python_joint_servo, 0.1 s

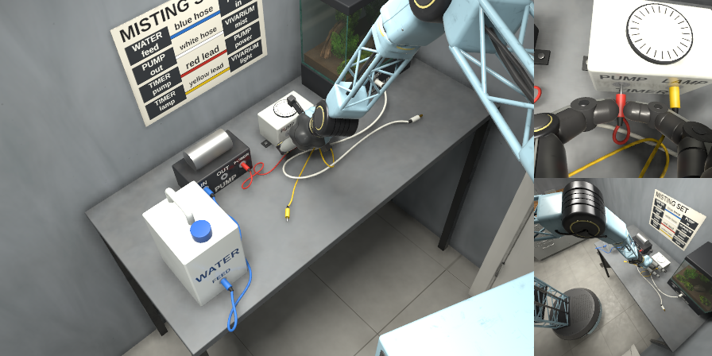R joints 12 80 17 83 1 -20 54, 917 43 47, 63 13 -77, 31 -95 9, 4, tips 0 -17 159, 30 126 155, 0 10 160, -30 125 156. Torso joints 782. Camera -18 392 1106, 61 -17 -78, -36 -93 -8
arm.servo_j([0.208, 1.395, 0.302, 1.457, 0.026, -0.346, 0.945])
arm.gripper.move(0.004)
arm.move_thumb(0.000, -0.017, 0.159)
arm.move_index(0.030, 0.126, 0.155)
arm.move_middle(0.000, 0.010, 0.160)
arm.move_ring(-0.030, 0.125, 0.156)
torso.move(0.782)

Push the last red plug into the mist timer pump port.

arm.servo_j([0.184, 1.389, 0.281, 1.440, 0.060, -0.314, 0.948])
arm.gripper.move(0.000)
arm.move_thumb(0.000, -0.002, 0.149)
arm.move_index(0.030, 0.128, 0.154)
arm.move_middle(0.000, -0.012, 0.145)
arm.move_ring(-0.030, 0.124, 0.156)
